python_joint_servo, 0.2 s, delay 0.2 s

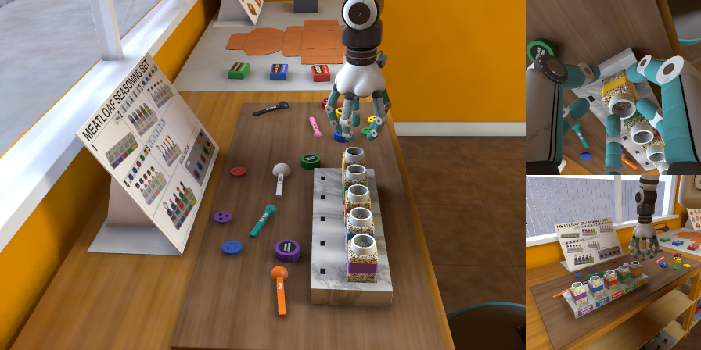R joints 21 48 118 0 15 -110, 453 -150 147, -2 1 -100, 3 100 1, 55, tips 0 -35 146, 34 -11 146, 21 29 146, -21 29 146, -34 -11 146. Torso joints 887. Base. Camera 670 838 660, -1 -85 -53, -100 4 -4
arm.servo_j([0.369, 0.837, 2.058, 0.008, 0.266, -1.917])
arm.gripper.move(0.055)
arm.move_thumb(0.000, -0.035, 0.146)
arm.move_index(0.034, -0.011, 0.146)
arm.move_middle(0.021, 0.029, 0.146)
arm.move_ring(-0.021, 0.029, 0.146)
arm.move_little(-0.034, -0.011, 0.146)
torso.move(0.887)
base.move(0.000, 0.000, 0.000)

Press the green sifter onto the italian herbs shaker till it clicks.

arm.servo_j([0.626, 0.950, 1.958, -0.001, 0.242, -2.183])
arm.gripper.move(0.056)
arm.move_thumb(0.000, -0.036, 0.146)
arm.move_little(-0.035, -0.012, 0.146)
